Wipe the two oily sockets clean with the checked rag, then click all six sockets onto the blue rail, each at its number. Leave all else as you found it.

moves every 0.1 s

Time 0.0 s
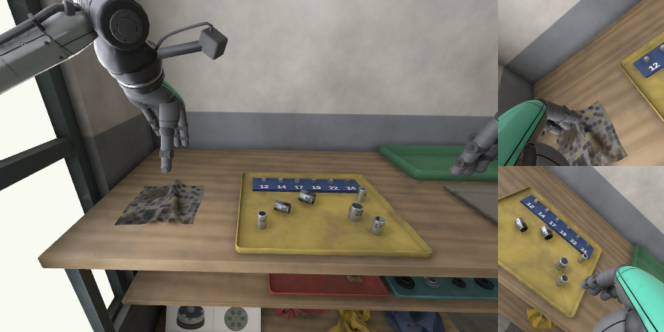C524 R572530307500600499495501600096t515488623i521606624m504606625r487607622l472604602e624512221 L467535347499600500505500400096t515512623i521394624m504394625r487393622l472396602e406526277 E497509

hold
R500497499 L500496499
R500490498e500492498 L500490498e504500501
R500483498501500500500e500482496 L500482498501500500500e508497500
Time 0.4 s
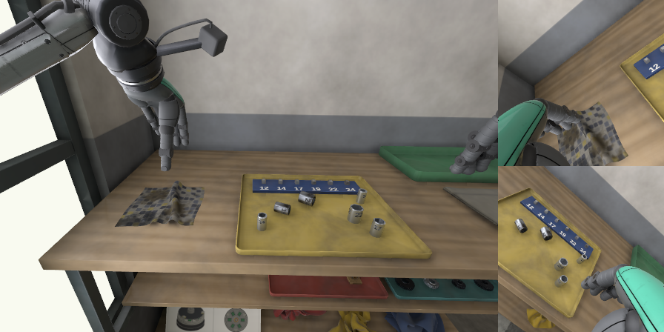C524 R572530307500600499495501600096t515488623i521606624m504606625r487607622l472604602e624512221 L467534347499600500505500400096t515512623i521394624m504394625r487393622l472396602e407526277 E497509

R500476498e499472493 L500475498e509490498
R500473497e497467493 L500472498e511486498
R500474498e497468494 L499475499e510486498
R500477501e498471494 L500478501e508484496
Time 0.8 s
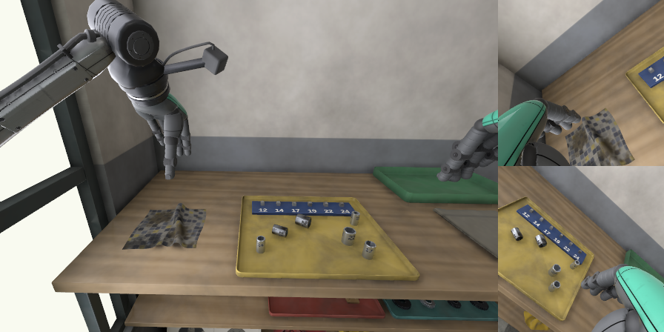C520 R572530313500600500495500600096t515488623i521606624m504606625r487607622l472604602e622512225 L467535353500600501505501400096t515512623i521394624m504394625r487393622l472396602e411534284 E497509

R500482502e499474495 L500482501e506484495
R500482500e499474495 L500482500e506484495
R500480499e499472495 L500481500e506484495
R500478500e498470495 L500479500e507482495
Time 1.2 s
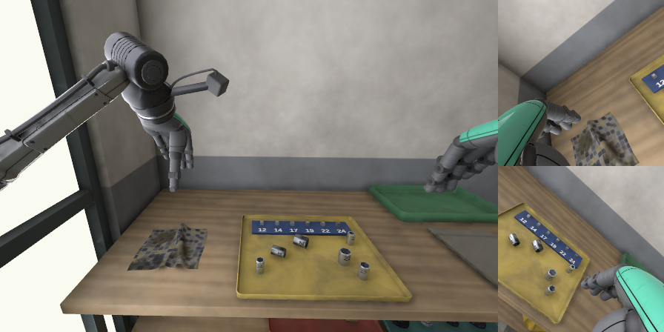C517 R572534319500600500495500600096t515488623i521606624m504606625r487607622l472604602e621511228 L466538359500600501505501400096t515512623i521394624m504394625r487393622l472396602e413538287 E497509

R499479501e498471495 L500480500e506483495
R499481501e498473496 L499481500e506484496
R500482501e498474496 L499483501e507485496
R500481501e498473497 L500482501e508485497
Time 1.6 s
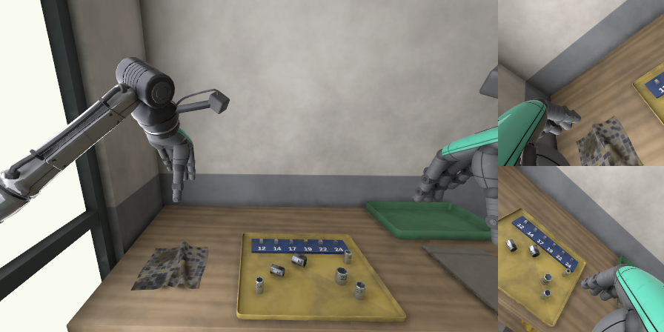C515 R571536324500600500495500600096t515488623i521606624m504606625r487607622l472604602e620510231 L466541364499600500505501400096t515512623i521394624m504394625r487393622l472396602e416542290 E497509

R500482501e498474497 L500483501e508486497
R500487501500500500500e499477498 L500488501e508490497
R500494501e500486500 L500495501e508498498
L500500501499500500500e507502501
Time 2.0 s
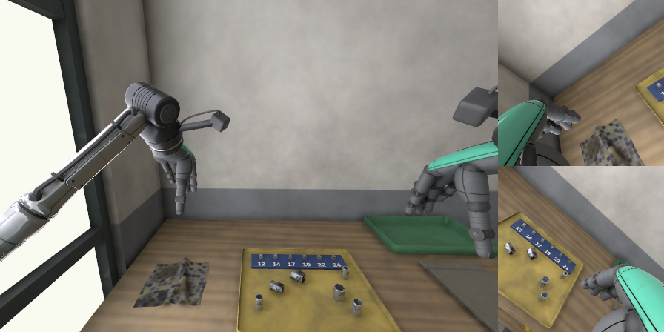C513 R571540328500600499495501600096t515488623i521606624m504606625r487607622l472604602e619509234 L466545368500600500505500400096t515512623i521394624m504394625r487393622l472396602e419546293 E497509

L500502501
hold
R500498500500500500500
hold
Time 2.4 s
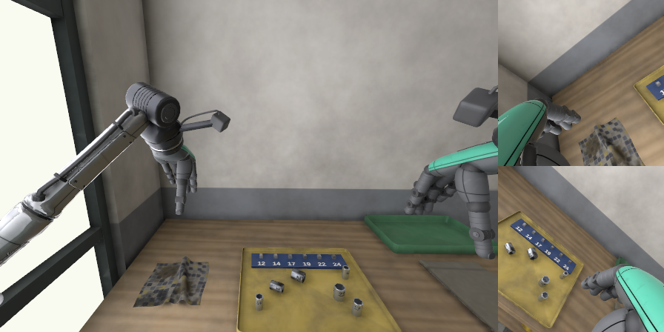C513 R571540328500600499495501600096t515488623i521606624m504606625r487607622l472604602e619509234 L466545367500600499505499400096t515512623i521394624m504394625r487393622l472396602e420547292 E497509

hold
R498499500500501503500
R494501501500502507500
R491502501499504511500
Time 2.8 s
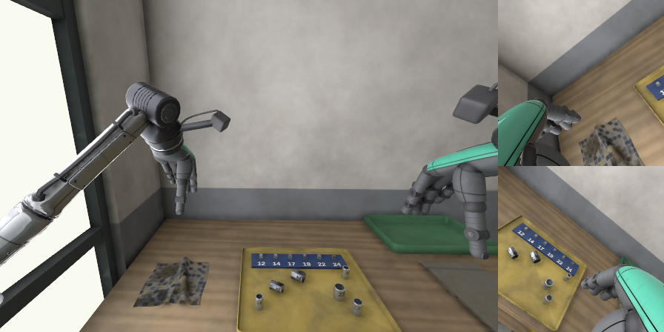C513 R570540328496600499496501600096t515488623i521606624m504606625r487607622l472604602e620509234 L466545368500600500505500400096t515512623i521394624m504394625r487393622l472396602e420547293 E497509

R487502500499505515500e503506499
R483502500498506520500e504508498
R479501500498508524500e505511498
R477498501496510529500e507515499
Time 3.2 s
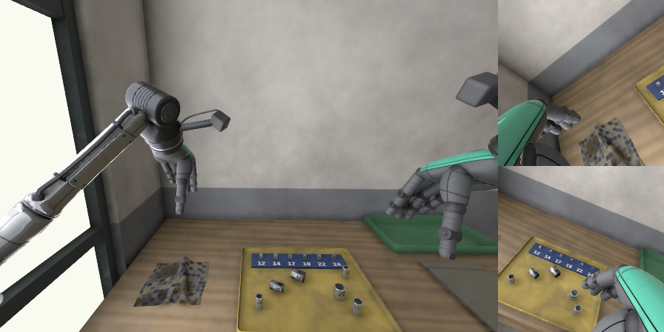C513 R560541328464593498507504600096t515488623i521606624m504606625r487607622l472604602e621513234 L466545367500600500505500400096t515512623i521394624m504394625r487393622l472396602e420547293 E497509

R474494501495511533500e507517500
R473490502493512537500e508520501
R473486503490513541500e508523502
R474479505488514546500e507524502
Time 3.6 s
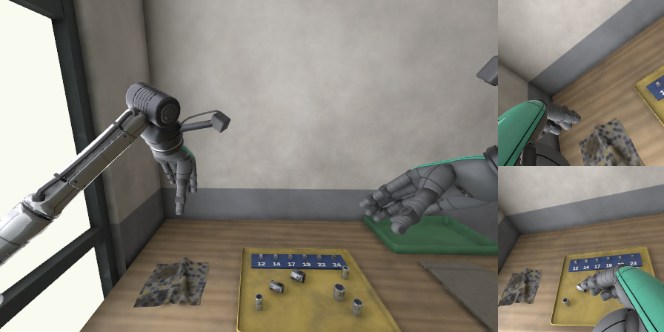C513 R549536329424565499517521596096t515488623i521606624m504606625r487607622l472604602e624521234 L466545368500600500505500400096t515512623i521394624m504394625r487393622l472396602e420547292 E497509

R476474507485514549500e507527503
R480468508482514552500e506528505
R486465510478512555500e505529507
R492463512475510558500e503529510
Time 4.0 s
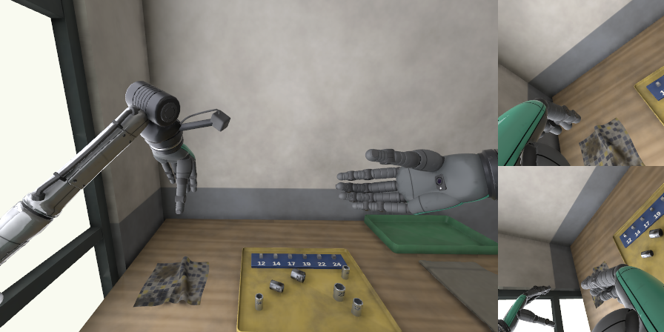C513 R539518333402487512502560580096t515488623i521606624m504606625r487607622l472604602e627532236 L466545367500600500505500400096t515512623i521394624m504394625r487393622l472396602e420546292 E497509

R499465515471508560500e503530512
R504469518467505561500e500531515
R507476521464501562500e498530518
R507485522461498563500e496529519
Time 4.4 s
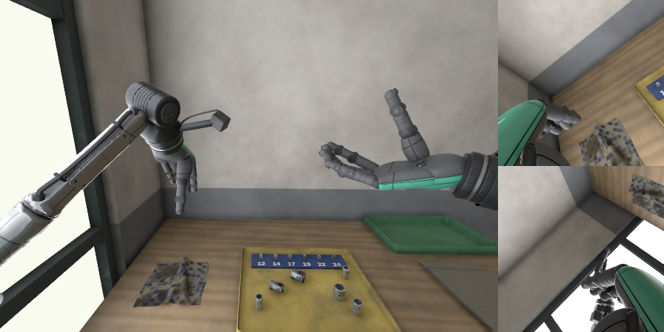C513 R541505341438431537452571551096t515488623i521606624m504606625r487607622l472604602e627545242 L466545368500600500505500400096t515512623i521394624m504394625r487393622l472396602e420547292 E497509

R505495523459495563500
R501505524458492562500
R495515524457490560500e489524526
R487524523455488559500e487521527
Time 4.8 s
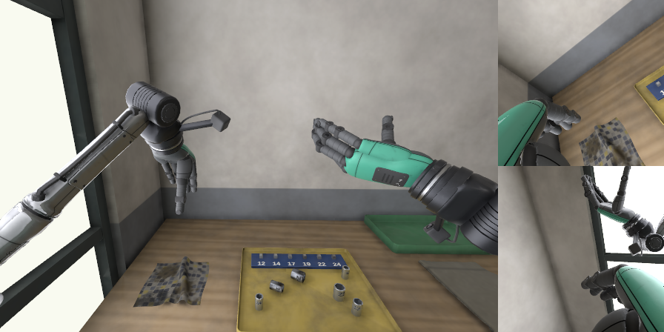C513 R544508354501446584401510508096t515488623i521606624m504606625r487607622l472604602e623556252 L466545367499600500505500400096t515512623i521394624m504394625r487393622l472396602e420547292 E497509

R479531520455488558500e484517529
R472536516455490555500e482513531
R466540512454493552500e480510532
R461543508454495548500e478506533
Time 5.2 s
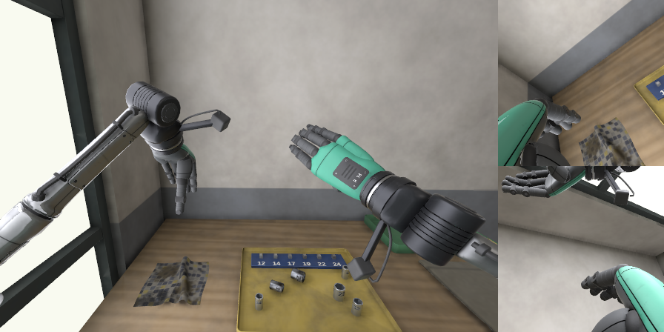C513 R533524361508508599416446511096t515488623i521606624m504606625r487607622l472604602e615562266 L466545367499600500505500400096t515512623i521394624m504394625r487393622l472396602e420547292 E497509

R458544502454499544500e477501533
R456545494455502538500e476497532
R455543486457505532500e475493531
R458542479460508526500e474491529
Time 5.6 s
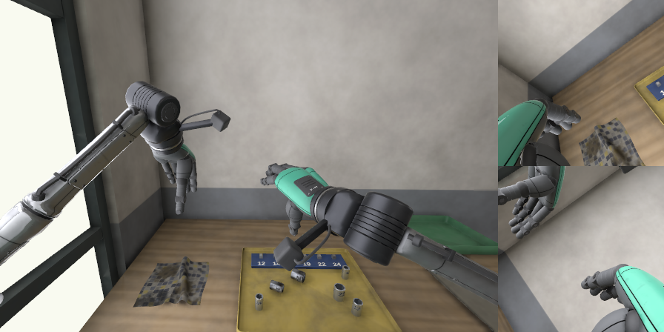C513 R512548357486571568460433562096t515488623i521606624m504606625r487607622l472604602e605561279 L466545367499600500505500400096t515512623i521394624m504394625r487393622l472396602e420546292 E497509

R464540475463511520500e474489526
R473536476466514515500e475487523
R483531480470517509500e476485521
R493527485474519504500e478485518
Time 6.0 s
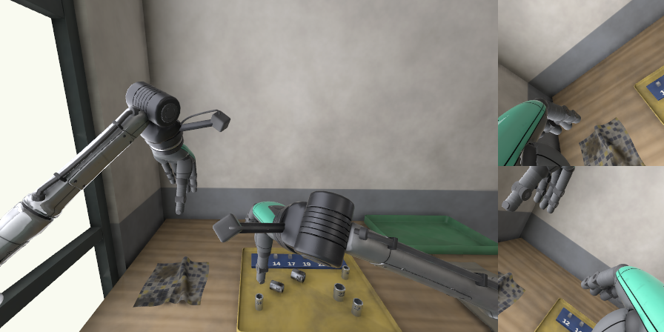C513 R502563347480591537485460591096t515488623i521606624m504606625r487607622l472604602e595557289 L466545368499600500505500400096t515512623i521394624m504394625r487393622l472396602e420547293 E497509

R501521491478520500500e479486516
R508516496481519497500e481487513
R511512499483518495500e483488511
R512507500486516494500e485488509
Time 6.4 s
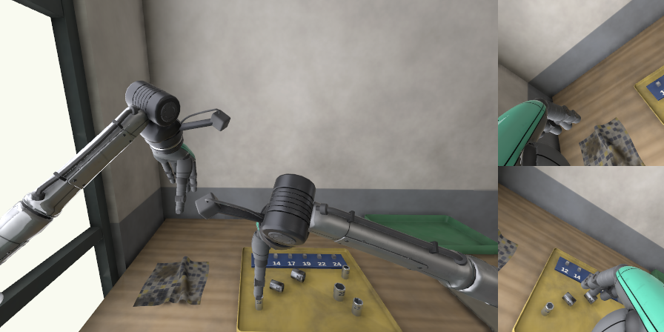C513 R506571343491599511515491598096t515488623i521606624m504606625r487607622l472604602e587551294 L466545367499600500505500400096t515512623i521394624m504394625r487393622l472396602e420546292 E497509

R512504499489514494500e487490507
R510503498492512495500e490492505
R508501498494509496500e491494504
R506500499495507497500e494496503
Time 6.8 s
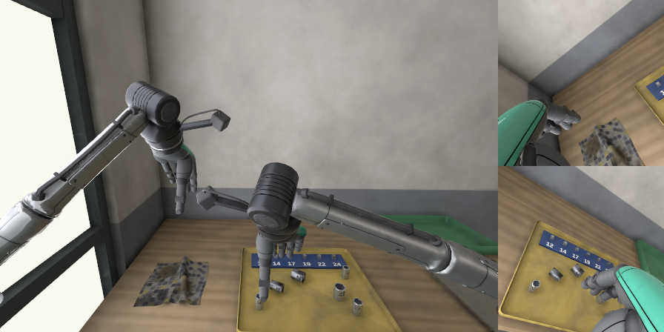C513 R510572342499600500530500595096t515488623i521606624m504606625r487607622l472604602e583548297 L466545367500600500505500400096t515512623i521394624m504394625r487393622l472396602e420546292 E497509

R503499499497504498500e496497502
R501500500
hold
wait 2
B501500500
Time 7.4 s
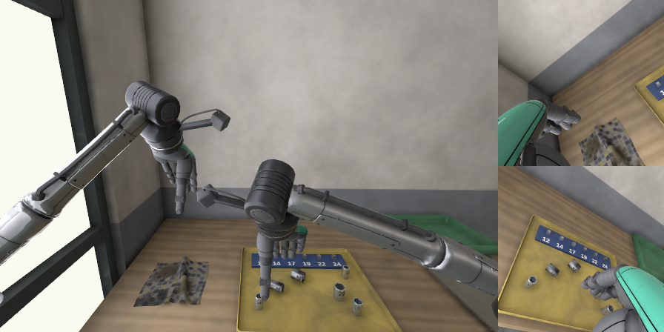C513 R511572342500600498532501595096t515488623i521606624m504606625r487607622l472604602e582547297 L466545367500600500505500400096t515512623i521394624m504394625r487393622l472396602e420546292 E497509

B505500499
B510499498
B516499496
B522499495
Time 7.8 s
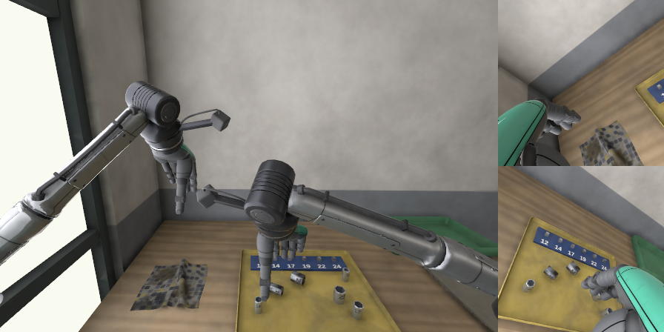C513 R511572343500600499532501595096t515488623i521606624m504606625r487607622l472604602e582547299 L466544368500600500505500400096t515512623i521394624m504394625r487393622l472396602e420547294 E497509

B528498494
B532498493
B534498492
B536497492
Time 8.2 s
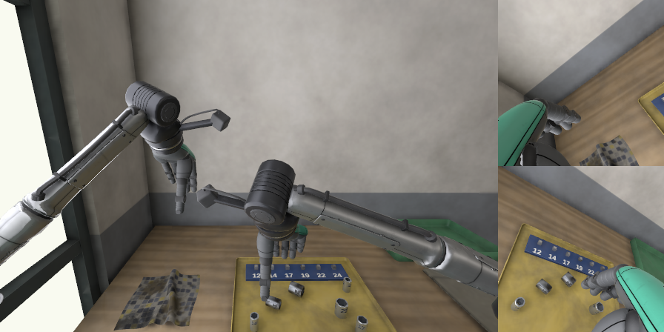C513 R511572342500600499532501595096t515488623i521606624m504606625r487607622l472604602e582547297 L466545367500600500505500400096t515512623i521394624m504394625r487393622l472396602e420546292 E497509

B538497492
B538498492
B536498492
B533498492
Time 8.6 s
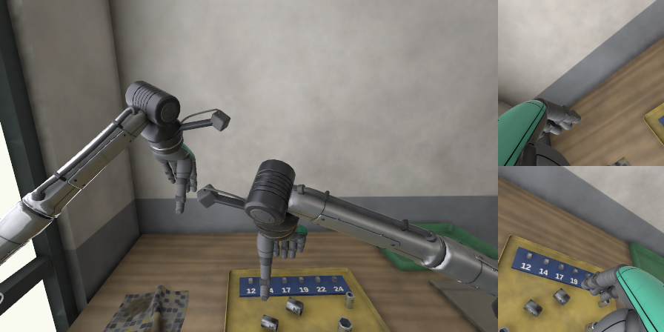C513 R511572342500600498532501595096t515488623i521606624m504606625r487607622l472604602e582547298 L466545367499600500505500400096t515512623i521394624m504394625r487393622l472396602e420546294 E497509

B530498493
B526498494
B520498496
B514499497
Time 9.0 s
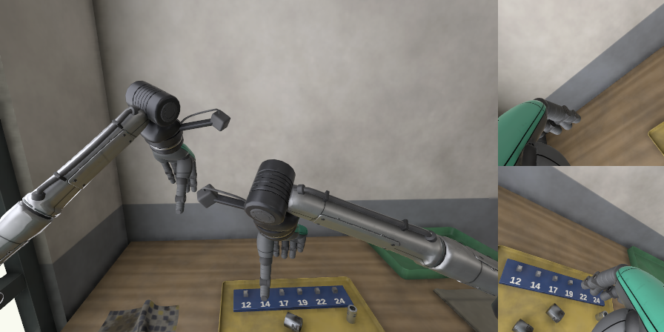C513 R511572342500600498532501595096t515488623i521606624m504606625r487607622l472604602e582547297 L466545367500600499505499400096t515512623i521394624m504394625r487393622l472396602e420546293 E497509

B508500498
hold
hold
hold
